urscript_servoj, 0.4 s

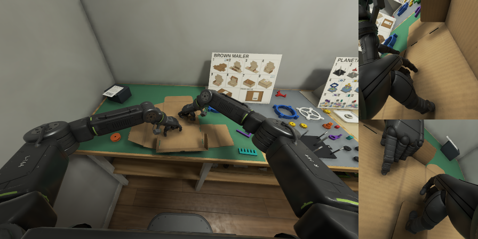R joints 70 19 -76 59 95 -57 -44, 609 -24 13, 0 1 -100, 26 96 1, 25, tips 14 13 90, 13 66 92, 5 37 63, -8 34 56, -18 33 50. L joints 69 38 -84 98 76 -48 -7, 510 50 13, 0 1 -100, -42 91 0, 49, tips 13 2 104, 13 -82 104, 5 -37 62, -9 -33 56, -18 -32 50. Torso joints 656. Base. Head 2 47. Camera 128 3 526, 68 2 -73, 4 -100 0
servoj([1.2147, 0.3284, -1.3286, 1.0341, 1.6600, -0.9965, -0.7725]) # right
rq_move(175) # right
set_thumb([0.014, 0.013, 0.090]) # right
set_index([0.013, 0.066, 0.092]) # right
set_middle([0.005, 0.037, 0.063]) # right
set_ring([-0.008, 0.034, 0.056]) # right
set_little([-0.018, 0.033, 0.050]) # right
servoj([1.1975, 0.6698, -1.4725, 1.7143, 1.3279, -0.8397, -0.1183]) # left
rq_move(100) # left
set_thumb([0.013, 0.002, 0.104]) # left
set_index([0.013, -0.082, 0.104]) # left
set_middle([0.005, -0.037, 0.062]) # left
set_ring([-0.009, -0.033, 0.056]) # left
set_little([-0.018, -0.032, 0.050]) # left
set_torso([0.656])
set_base([0.000, 0.000, 0.0000])
set_head([0.0359, 0.8220])

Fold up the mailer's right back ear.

servoj([1.2236, 0.3063, -1.3655, 0.9987, 1.6841, -0.9742, -0.7867]) # right
set_thumb([0.013, 0.013, 0.091]) # right
set_index([0.013, 0.065, 0.092]) # right
set_little([-0.018, 0.033, 0.051]) # right
servoj([1.1697, 0.6637, -1.4823, 1.6870, 1.3316, -0.8103, -0.1523]) # left
rq_move(149) # left
set_thumb([0.012, -0.009, 0.105]) # left
set_index([0.015, -0.079, 0.106]) # left
set_middle([0.004, -0.037, 0.062]) # left
set_ring([-0.009, -0.033, 0.055]) # left
set_torso([0.655])
